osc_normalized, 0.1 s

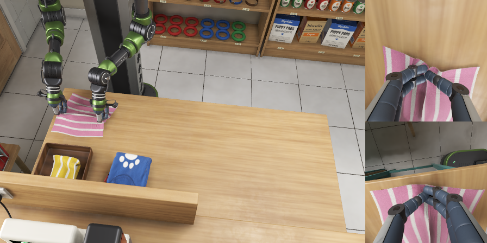R 462 -101 17, -4 1 -100, -100 -2 4, 0, tips 0 -3 144, 12 3 146, -12 3 146. L 459 106 14, -3 0 -100, 100 2 -3, 0, tips 0 6 142, 12 -6 144, -12 -7 144. Base. Camera 1303 589 1356, -55 -6 -83, -17 99 4

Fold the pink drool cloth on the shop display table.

[0.002, 0.000, 0.010, 0.000, 0.000, 0.000, 1.00, 0.000, 0.006, -0.004, 0.000, -0.006, -0.005, 0.000, -0.007, -0.005, 0.003, -0.001, 0.008, 0.000, 0.000, 0.000, 1.00, 0.000, 0.000, 0.000, 0.000, 0.000, 0.000, 0.000, 0.000, 0.000, 0.000, 0.000, 0.000]
